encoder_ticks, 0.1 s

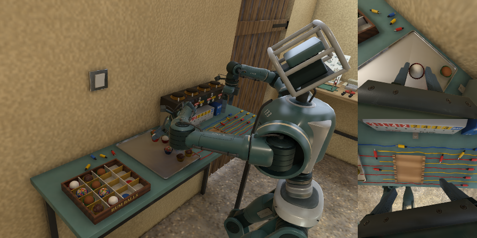R joints 96 72 -80 123 -80 103 -128, 357 -302 177, 0 -1 -100, 0 -100 1, 110. L joints 84 10 -95 83 43 -86 -83, 591 26 77, 63 21 -75, 32 -95 1, 40. Torso joints 377. Base. Camera 51 992 731, 36 -82 -45, -89 -45 10
3140,2870,1142,3446,1142,3218,590,110,3006,2162,966,2995,2540,1066,1101,40,377,0,0,2048

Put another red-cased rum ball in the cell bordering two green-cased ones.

3140,2870,1142,3447,1142,3219,591,110,3021,2266,976,3074,2548,1067,1081,40,377,0,0,2048
